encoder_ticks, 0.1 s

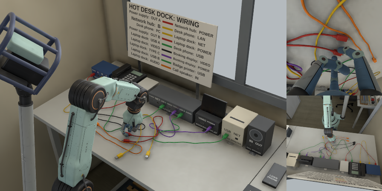R joints -9 5 109 13 55 -105, 417 113 20, -6 21 -98, -26 94 22, 28, tips 0 28 102, 16 9 147, -16 10 147. Torso joints 41. Base. Camera -497 -860 1179, 59 56 -58, 65 -76 -7
1951,2103,3283,2195,2677,854,28,0,28,102,16,9,147,-16,10,147,41,0,0,2048

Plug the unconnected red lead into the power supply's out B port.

1951,2104,3284,2195,2675,853,29,0,29,103,16,9,147,-16,10,147,41,0,0,2048
